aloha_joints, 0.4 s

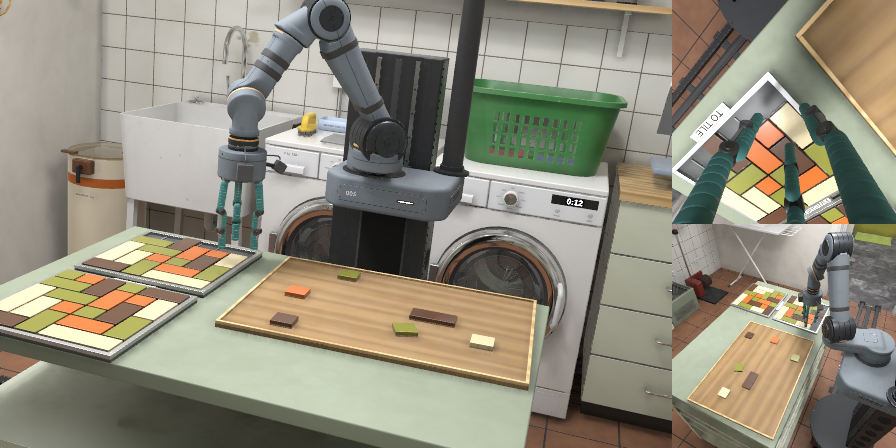R joints -15 67 24 124 -9 36 -62, 396 -201 55, 0 0 -100, 0 100 0, 61. Torso joints 704. Camera 1891 456 573, -92 -27 -27, -31 95 9
[-0.257, 1.173, 0.417, 2.169, -0.164, 0.637, -1.078, 0.48, 0.704]

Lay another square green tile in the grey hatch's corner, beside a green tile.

[-0.458, 1.207, 0.294, 2.377, -0.150, 0.547, -0.893, 0.48, 0.704]
